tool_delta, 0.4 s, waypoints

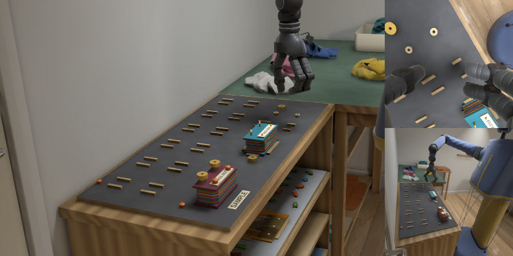R 261 498 1577, 1 100 -1, 44 -1 -90, 54, tips 0 -46 174, 15 30 161, -15 31 161. Base. Camera 617, -2 36 93, 100 6 0

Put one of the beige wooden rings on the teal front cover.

R542468520500501507474t500517485i500490500m500489500 B500500500
